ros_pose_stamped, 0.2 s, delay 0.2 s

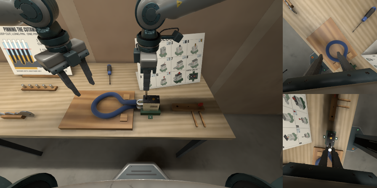R 448 -20 193, 0 0 -100, -100 1 0, 14. L 431 233 202, 0 0 -100, 86 -51 0, 62. Base. Head 0 50. Camera 132 1 518, 64 0 -77, 0 -100 0
right_pose: {position: {x: 0.4481, y: -0.0195, z: 0.1927}, orientation: {x: -0.703, y: 0.711, z: 0.000, w: 0.000}}
right_gripper: {position: 0.0138}
left_pose: {position: {x: 0.4315, y: 0.2328, z: 0.2025}, orientation: {x: 0.870, y: 0.494, z: 0.001, w: 0.001}}
left_gripper: {position: 0.0619}
base: {forward: 0.0000, left: 0.0000, turn_left: 0.000}
head: {pan: 0.000, tilt: 0.873}

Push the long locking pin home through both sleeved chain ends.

right_pose: {position: {x: 0.4481, y: -0.0196, z: 0.1843}, orientation: {x: -0.703, y: 0.711, z: 0.001, w: 0.001}}
right_gripper: {position: 0.0000}
left_pose: {position: {x: 0.4314, y: 0.2326, z: 0.2025}, orientation: {x: 0.870, y: 0.494, z: 0.001, w: 0.001}}
